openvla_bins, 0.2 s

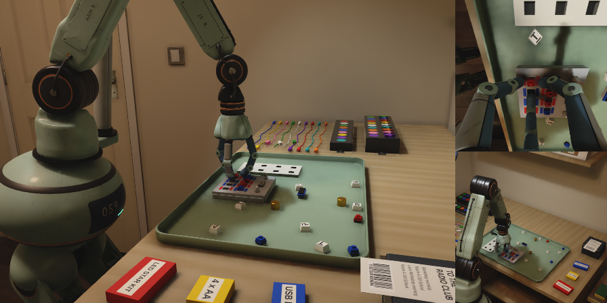R 18 52 966, 3 96 26, 67 18 -72, 28, tips 0 -22 147, 18 11 146, -19 11 146. Base. Camera 352, -4 -96 -27

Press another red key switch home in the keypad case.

128 121 128 130 128 128 32 128 133 126 123 124 126 134 125 126 128 128 128
